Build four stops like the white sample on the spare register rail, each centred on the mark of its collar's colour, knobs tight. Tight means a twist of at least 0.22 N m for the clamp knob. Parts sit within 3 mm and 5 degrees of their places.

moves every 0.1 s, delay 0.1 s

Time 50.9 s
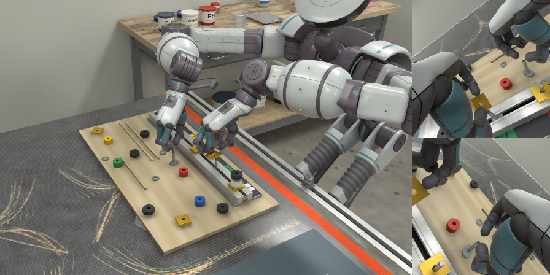C531 R474683539499600497451496413006t524539633i527577636m509555592e470643678 L507674522493600496584508553015t524465632i525415635m509445583e626613468

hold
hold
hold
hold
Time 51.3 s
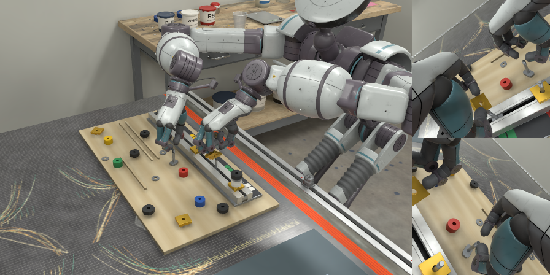C531 R474683539499600497451496413006t524539633i527577636m509555592e470643678 L507674522493600496584508553015t524465632i525415635m509445583e626613468

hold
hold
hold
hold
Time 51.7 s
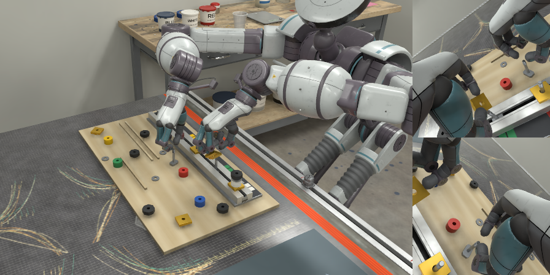C531 R474683539499600497451496413006t524539633i527577636m509555592e470643678 L507674522493600496584508553015t524465632i525415635m509445583e626613468

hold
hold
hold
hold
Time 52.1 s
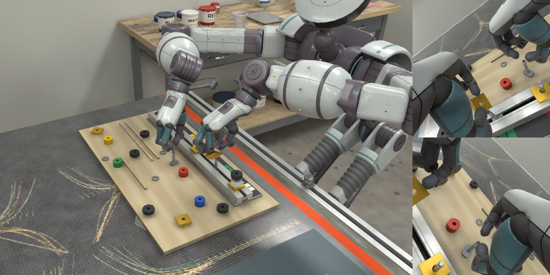C531 R474683539499600497451496413006t524539633i527577636m509555592e470643678 L507674522493600496584508553015t524465632i525415635m509445583e626613468

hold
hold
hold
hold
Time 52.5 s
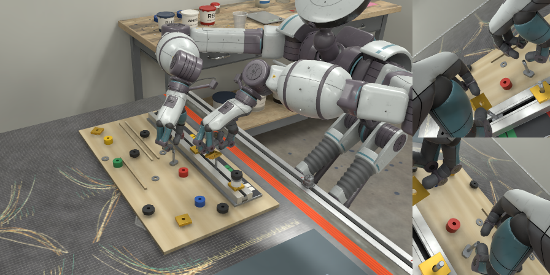C531 R474683539499600497451496413006t524539633i527577636m509555592e470643678 L507674522493600496584508553015t524465632i525415635m509445583e626613468

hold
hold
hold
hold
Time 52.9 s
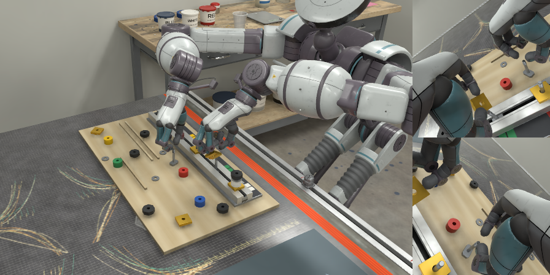C531 R474683539499600497451496413006t524539633i527577636m509555592e470643678 L507674522493600496584508553015t524465632i525415635m509445583e626613468

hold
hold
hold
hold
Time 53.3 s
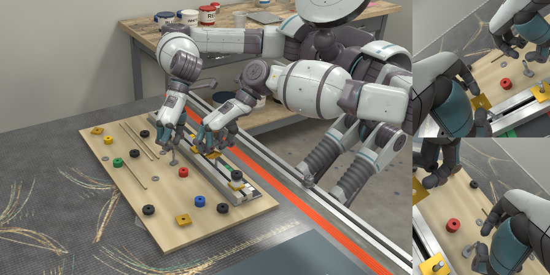C531 R474683539499600497451496413006t524539633i527577636m509555592e470643678 L507674522493600496584508553015t524465632i525415635m509445583e626613468

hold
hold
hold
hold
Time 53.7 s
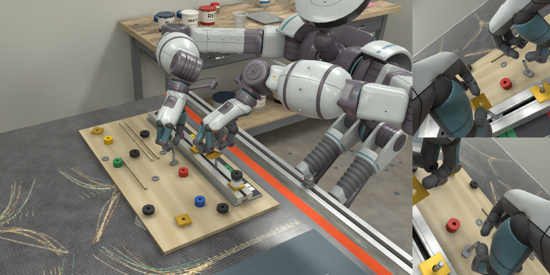C531 R474683539499600497451496413006t524539633i527577636m509555592e470643678 L507674522493600496584508553015t524465632i525415635m509445583e626613468

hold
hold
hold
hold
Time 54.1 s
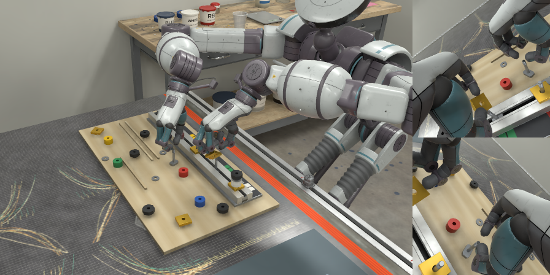C531 R474683539499600497451496413006t524539633i527577636m509555592e470643678 L507674522493600496584508553015t524465632i525415635m509445583e626613468

L504497503i501508499
L505485502t500503501i501505499m500501503
L508472499t500507502i500497500m500501507e508499499
L511463493501500498500t500509502i499490500m500500508e513503497
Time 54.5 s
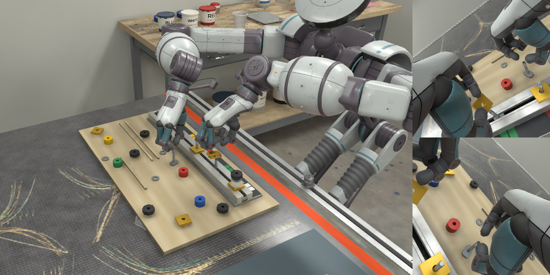C531 R474683539499600497451496413006t524539633i527577636m509555592e470643678 L508670523494600496585507553014t524467632i526420635m509446585e627612468

L519463486t500506500i499491500m500500507e521511494
L527468480501500497500e530509494
L532477476502500497500
L533485477502500497500
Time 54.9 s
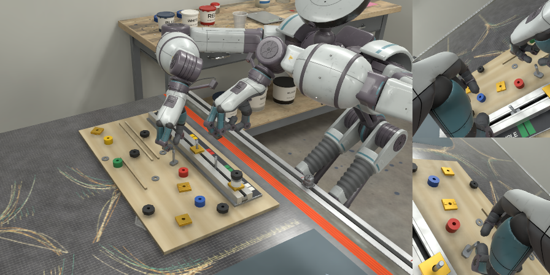C531 R474683539499600497451496413006t524539633i527577636m509555592e470643679 L518655516497600497585504553026t524474633i525409635m509446593e635615466

L528495481
L520500486501500498500
L510503492
L503501497
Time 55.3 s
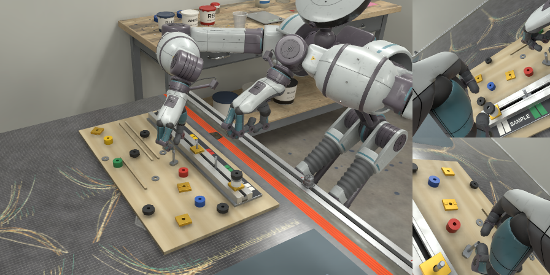C531 R475683539498600497451496413006t524539633i527577636m509555592e470643679 L528653509499600500585501553026t524474633i525409635m509446593e649619465

hold
hold
L492497493
L484494485e492495501
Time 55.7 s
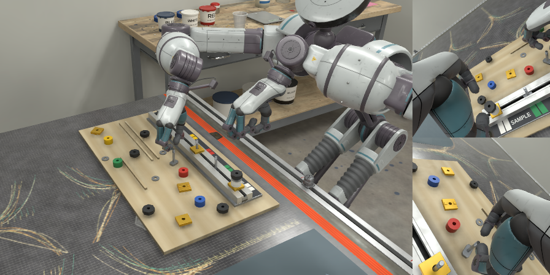C531 R475683540499600497451496413006t524539633i527577636m509555592e470643678 L528653508500600499585500553026t524474633i525409635m509446593e650619465

L473496476499501501500e487496501
L465500470e484499500
L461507465e481503499
R500501500 L460511464499500502500e480506499
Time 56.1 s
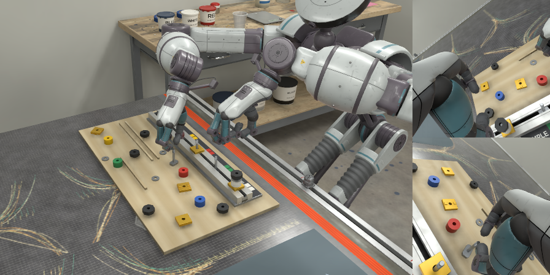C531 R474683540499600497451496413006t524539633i527577636m509555592e470643678 L514653496500600499585501552026t524474633i525409635m509446593e643618465

L461516465e480508499
L463521466499501502500e481510499
L464527468498501502500e482511499
L467533470498500503500e482514499
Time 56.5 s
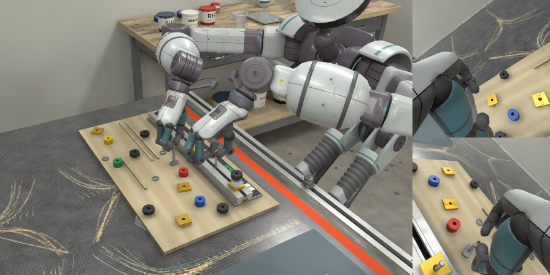C531 R475683540498600497451496413006t524539633i527577636m509555592e470643678 L500659484498600499586502551026t524474633i525409635m509446593e636620465

L471540474e484516499
L476544478499500502500e486517499
L482548484e490520499
Re500500501 L487548489e493520498
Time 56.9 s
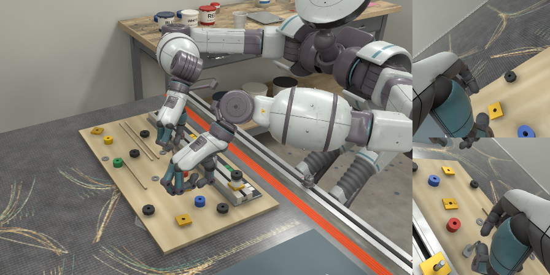C531 R475684540498600497451496413006t524539633i527577636m509555592e470643678 L489676473497600498586504551026t524474633i525409635m509446593e628626465

L493541494e498518498
L497531497e499512499
L500517499
L500506501500501501500
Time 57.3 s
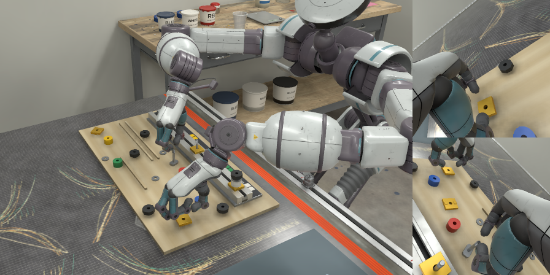C531 R474683539499600497451496413006t524539633i527577636m509555592e470643678 L486691471496600497586505551026t524474633i525409635m509446593e625633464

hold
hold
L500500499
hold
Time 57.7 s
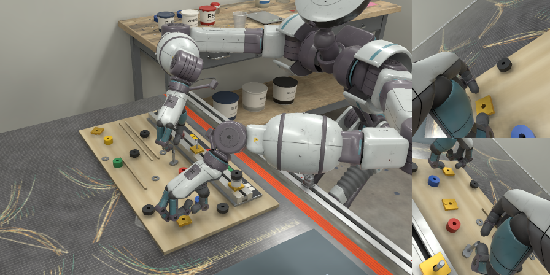C531 R474683540499600497451496413006t524539633i527577636m509555592e470643679 L486692471496600497586505550026t524474633i525409635m509446593e625634464

hold
L500500499
hold
hold
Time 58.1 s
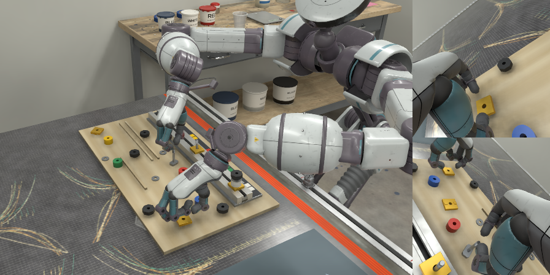C531 R475683540499600497451496413006t524539633i527577636m509555592e470643679 L486692471496600497586505550026t524474633i525409635m509446593e625634464

hold
R500512500 L501507500500499500500
R500523500t500502500i500498500 L501514500
R500527500t500505500i500495500 L500516500
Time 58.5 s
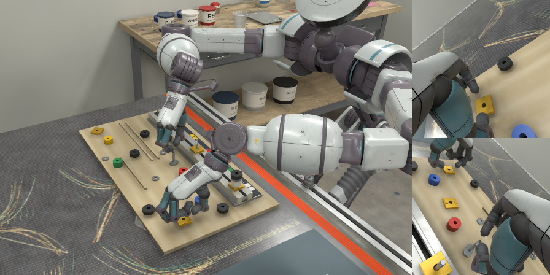C531 R475686540498600497451496413006t524539633i527577636m509555592e470644679 L486693471496600497586505551026t524474633i525409635m509446593e625634464

R499521500i500495500 L499511500
R500512500t500504500i501495500 L500506500
Rt500503500i501495500 Lt500500501
Rt500503500i501495500
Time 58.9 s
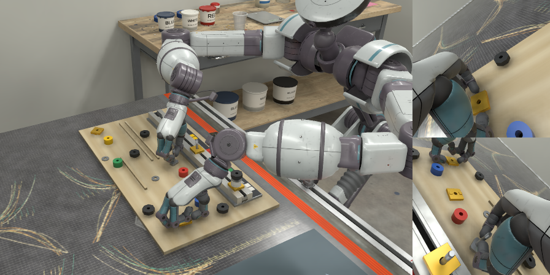C531 R475694540499600497451496413000t525545634i527571636m509555592e471649679 L486697471496600497586505551026t524473632i525409635m509446593e625636464

Rt500499499i500499499 Lt500501501
Rt500501498i500498498m500500499
Rt500504497i500496497m500499496 Lt500502501
R500500500
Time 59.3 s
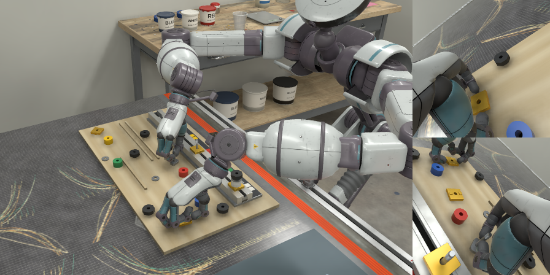C531 R475694540499600497451496413000t524545633i527569635m509555592e471649679 L486697471496600497586505551026t524473632i525409635m509446593e625636464

Rt501505498i501496498m500500496 Lt500502502
Rm500500496 Lt500500501i500501500
Rt501504499m500500496 Lt500496501i500505501
Rm500500496 Li500505500
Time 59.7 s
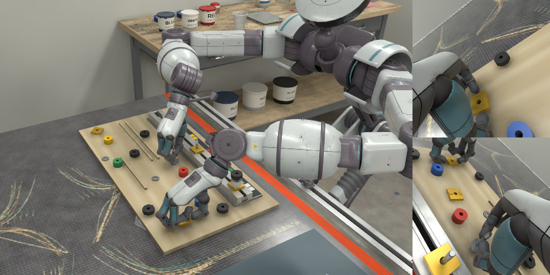C531 R475694540499600497451496413000t524546632i528569635m509554586e471649679 L486697471496600497586505551025t524473633i525410635m509446593e625636464

Lt500496500i500505500
Rm500500496 Lt500497500i501505500
Li501505500
Lt500502500i500501499
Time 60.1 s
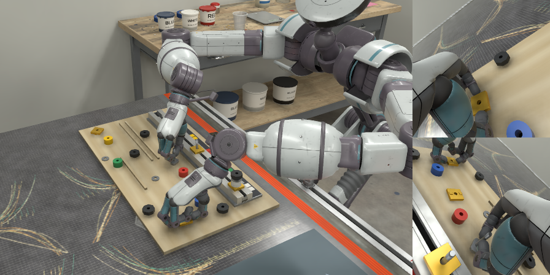C531 R475694540499600497451496413000t524546633i528569635m509554581e471649679 L486697471496600497586505551019t524470633i526416635m509446593e625636464

Rm500501498 Lt500499500i500502499m500500498
Lt500497499i500503498m500501496
hold
Lt501496500i501505499m500500496
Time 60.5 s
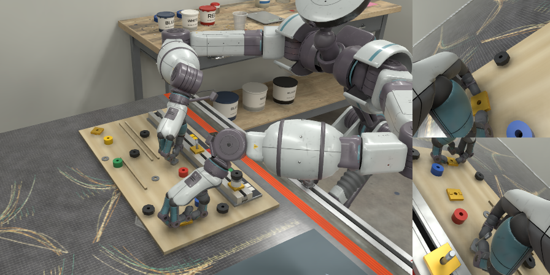C531 R475694540499600497451496413000t524546633i528569635m509555579e471649679 L486697471496600497586505551017t524469632i526417635m509446590e625636464

Lm500500496
Lt500497500m500500496
Lm500500496
hold
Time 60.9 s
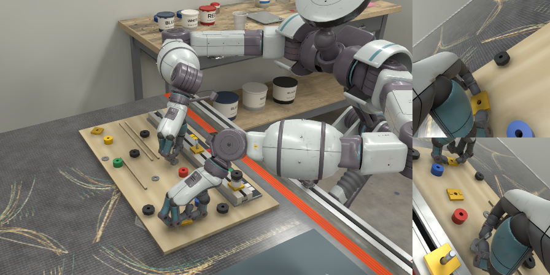C531 R475693540498600497451496413000t524546633i528569635m509555579e471649679 L486697471496600497586505551017t524468633i526417635m509446585e625636464

Lm500500496
hold
Lm500499497
hold
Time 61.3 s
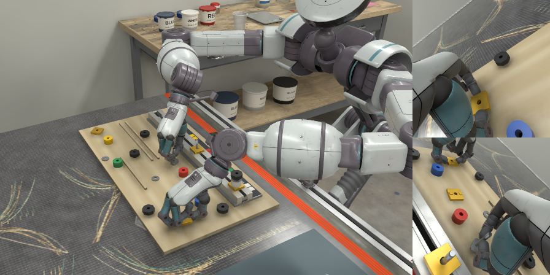C531 R475693540498600497451496413000t524546633i528569635m509555579e471649679 L486697471496600497586505551017t524468633i526417635m509446581e625636464

hold
R499491504500498501500 L500491501500501500500m500499499
R497481510501495501500e500487511 L501478504500503500500e504489500
R494477524501489502500e502486526 L505466514499510501500e510486499
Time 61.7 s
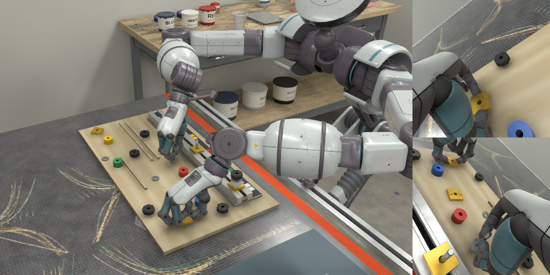C531 R474691541498600497453496412000t524546633i528569635m509555579e471648680 L486695471496600498586505550018t524468633i526416635m509445579e625636464

R492479537501482502500e505491540 L510463524499519500500e515488498
R489484547501478503500e508496550 L513468532500525500500e517492498
R487489550502476503500e510499551 L514475537501529500500e516495498
R486494551502475503500e511503547 L515484539501531500500e513500499
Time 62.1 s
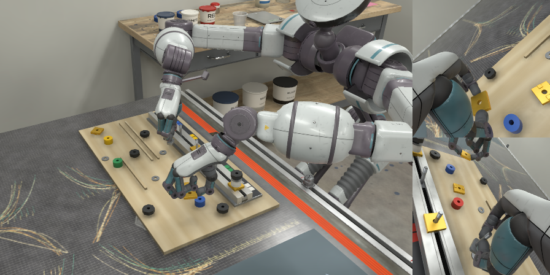C531 R470683556494600497478496403000t524546633i528569635m509555579e472644694 L490681482495600497597506524018t524468633i526416635m509444579e631631464

R486495550501475503500e513504546 L515487540501533499500e509502499
R487497551501475503500e514506543 L516490540501533499500e504504499
R487497552500475503500e515506539 L516490541502533500500e500505499
R487499552500475503500e515507536 L516495542502533499500e496507500
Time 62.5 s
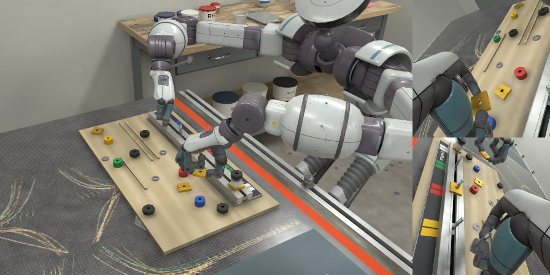C531 R465681577489599495514497401000t524546633i528569635m509555579e478645714 L497676498494600499597505478018t524468633i526416635m509444579e635631463

R486501552500475503500e515506533 L515497541501533499500e491508501
R486503551500475503500e515505529 L514500541501533499500e486509500
R487505548500476503500 L514502539502531499500e485508501
R490506539500481502500 L512505532502525499500e483508502
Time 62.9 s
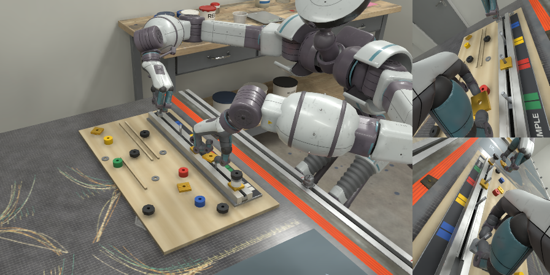C531 R459681598486598489548497412000t524546633i528569635m509555579e484648729 L503675515495600502577505436018t524468633i526416635m509444579e632634463

R493508528500486501500 L508507523501518499500
R496506515500492500500 L505506511501510499500
R499504505 L502503504
hold
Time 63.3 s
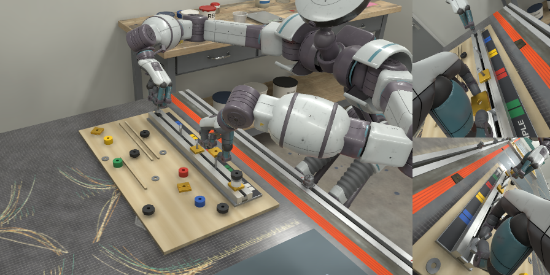C531 R456684608487598485562496422000t524546633i528569635m509555579e488649735 L506677523496600503561505421018t524468633i526416635m509444579e628637464

hold
R500500500501500500500
hold
L500500501
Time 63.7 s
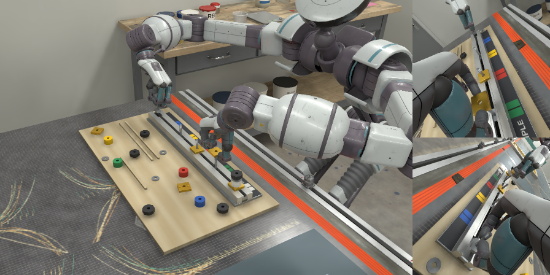C531 R456684608487598486562497422000t524546633i528569635m509555579e488649735 L506677523496600504561505421018t524468633i526416635m509444579e628637464

hold
L500500501
hold
hold
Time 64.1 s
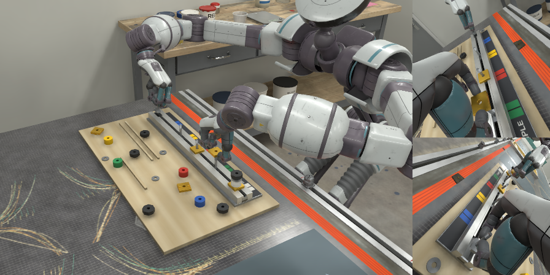C531 R456684608487598486562497422000t524546633i528569635m509555579e488649735 L506677524496600504561505421018t524468633i526416635m509444579e627637464

R499502500499501500500 L499503500500500499500
R499505500498502500500 L499506501499500498500
R500506500498502500500 L499510501
R501504501 L500511500
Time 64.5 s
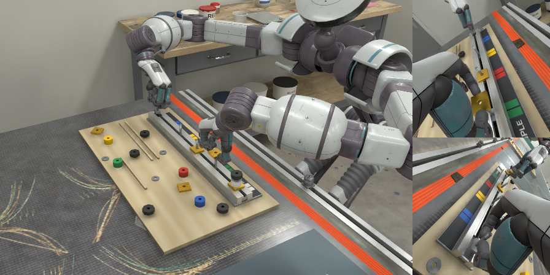C531 R456685608487598485561496421000t524546633i528569635m509555579e488650735 L506679524498600503561504421018t524468633i526416635m509444579e626637464

R502502501 L501514499
R503501501 L501519499
R501502501 L500522500e502508499
R499504500501500499500 L500519500t500496499i500505499e500504500
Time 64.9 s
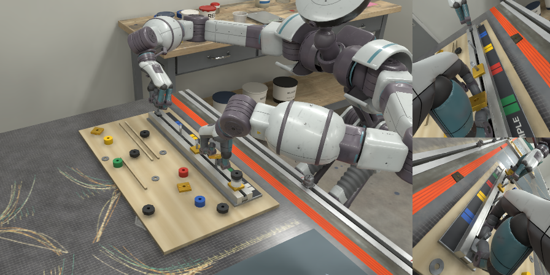C531 R457686609487598484561495421000t524546633i528569635m509555579e489650737 L506686524499600503561503421014t524467633i526420634m509444579e626640464

R498506499503500494500 L500511500i500504499
R496506497506500489500 L501504500
R495508496508500487500 L501502499t500501500i500498500m500501503
R496508495507500489500 L500501499t500505501i499492501m500502508
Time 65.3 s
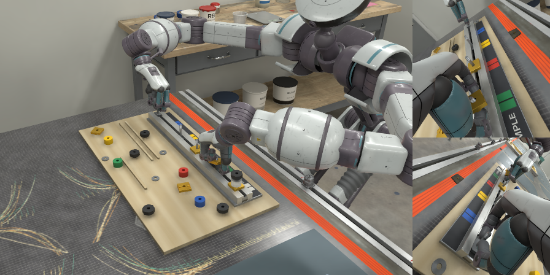C531 R456688608497599490560494420000t524546633i528569635m509555579e487651733 L507690524498600503561504421009t524464632i527424633m509444579e627641464

R501505492504500494500 Lt500508502i498488501m500500510
R507501488 Lt500509503m500500508
R513500479 Lt499507502i499495501m500500504
R516500472e492499484 Lt500505500m500500505
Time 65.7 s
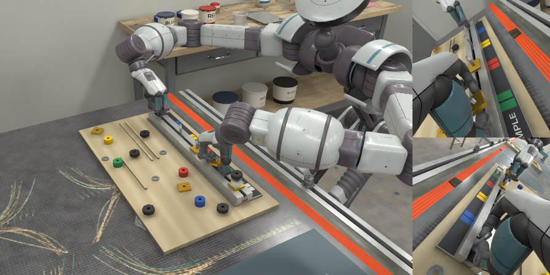C531 R458690605505600495559493420000t524546633i528569635m509555579e483653726 L506689524498600503561503421022t524471634i525412635m509446590e627641464

R516500472e492497484 Lm500500503
R513500477t501503499i500497499
R509500486t500501500i500499500
R504500494t500499500i500501500
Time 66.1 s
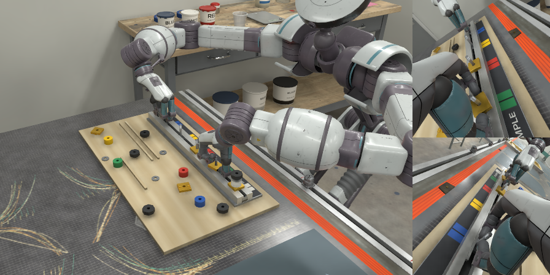C531 R464690594504600495560494420000t524546633i527569635m509555579e480652720 L506690523498600503561503421026t524474633i525411635m509446593e627641464

Lt501500501
Rt500499500
Rt500499500i500501500 Lt501499500
Rt500497500i500503500 Lt501499500
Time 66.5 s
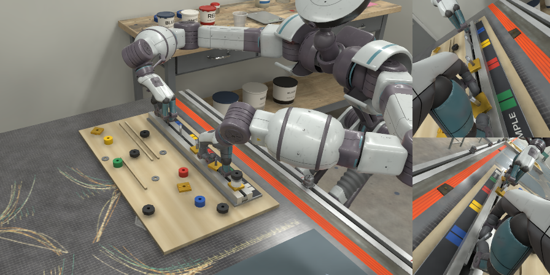C531 R464690593504600495560493420000t524544633i527570635m509555579e480652719 L506689524498600503561503421025t524474633i525411635m509446593e627641464

Rt500492501i499509500m500499504
Rt500493500m500499508 Lt501499500
Rt500496500m500498509
Rm500500508
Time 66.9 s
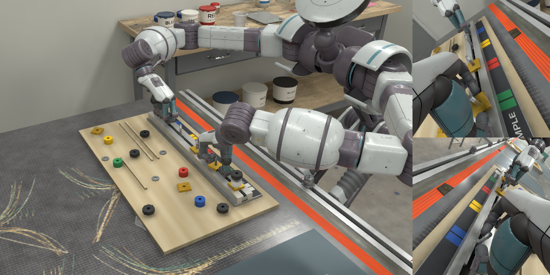C531 R464690593504600495560493420008t524537633i527578635m509554585e480652719 L506690524498600503561503421024t524473633i525411635m509446593e627641464

Rm500501506
L500496500t501503501i500497500
L500485500i500496500
L499475500t500503500i500497499
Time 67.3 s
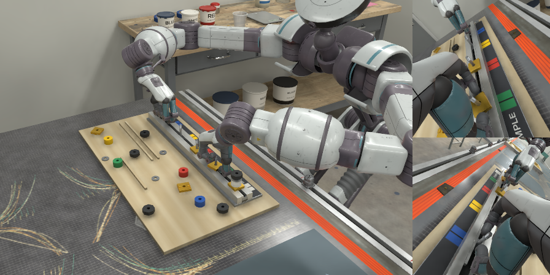C531 R464690593504600495560493420010t524537633i526579635m509554592e480653719 L506688524498600503561503421026t525474633i525410635m509446593e627641464

L499472500500499500500t499501500e498486501
L496477497500494500500i500501500
L490486492500483500500
L484495487500473500500
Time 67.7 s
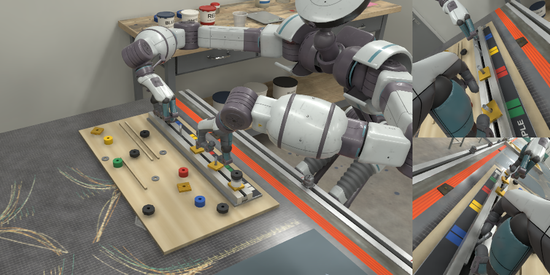C531 R464690593504600495560493420010t524537633i526579635m509555592e480653719 L505678523498600503566503425029t524476634i525408635m509446593e627637464

L479500483500466500500e507486500
L476503481500462501500e503485501
L475505481499460501500e498483502
L476509483499461501500
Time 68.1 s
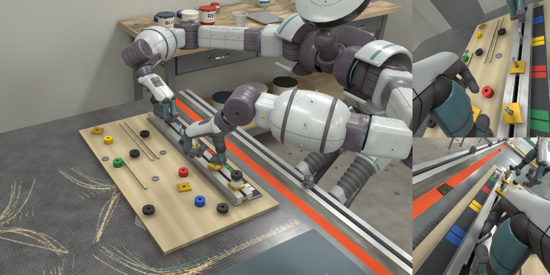C531 R464690593504600495560493420010t524537633i526579635m509555592e480652719 L496679515498600502594503466028t524476634i525409635m509446593e628632464

L476513483498462502500
L477518483498464502500
L483522487498473501500e480501504
L490522492499484501500e486502503
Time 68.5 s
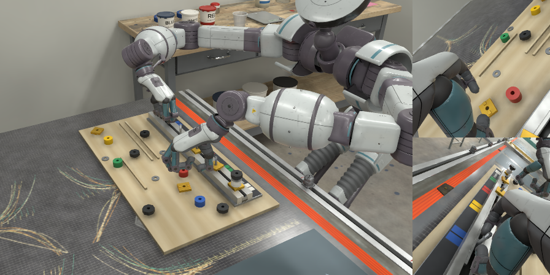C531 R464690593504600495560493420010t524537633i526579635m509555592e480652719 L487684508496600500598504518028t524476634i525409635m509446593e622628466

L495514497499493501500e494502501
L499506499e498503500
hold
hold
